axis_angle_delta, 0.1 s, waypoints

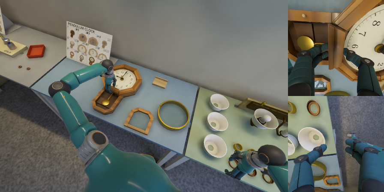R 353 -349 202, 0 0 -100, -100 -4 0, 47, tips 0 -33 145, 12 32 146, -12 32 146. L 482 489 79, 1 1 -100, 100 9 1, 31, tips 0 24 145, 12 -24 146, -12 -24 146. Base. Camera 31 14 907, 52 23 -82, 50 -86 7

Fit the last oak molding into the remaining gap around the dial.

right position: 0.0 0.0 0.0; thumb: 0.0 0.0 0.0; index: 0.0 0.0 0.0; middle: 0.0 0.0 0.0
left position: 0.2 0.0 -0.3; rotation: -0.21 0.00 -0.98 0.9; gripper: 1.7; thumb: 0.0 -2.5 -1.1; index: 0.0 2.3 -0.9; middle: 0.0 2.3 -0.8
base: 0.0 0.0 0.0
